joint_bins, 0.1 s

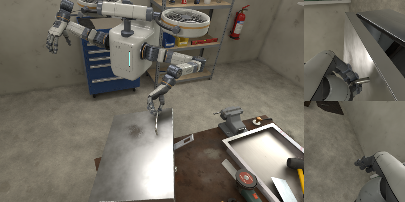R joints 145 77 -90 123 -77 103 -132, 321 -253 1289, 0 0 -100, 100 0 0, 96, tips 15 -12 123, 21 106 124, 4 106 125, -13 107 122, -28 104 102. L joints 108 106 -96 125 -90 55 107, 401 369 1129, 64 42 -65, -32 91 27, 0, tips 16 -43 122, 21 -50 124, 4 -56 124, -12 -48 119, -27 -52 109. Torso joints 658. Camera 1123 612 1815, -73 -28 -63, -41 91 7

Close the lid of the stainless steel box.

128 128 128 128 128 128 128 255 128 128 128 128 128 128 128 128 128 128 128 128 128 128 128 126 133 121 121 140 120 113 0 128 128 128 128 128 128 128 128 128 128 128 128 128 128 128 128
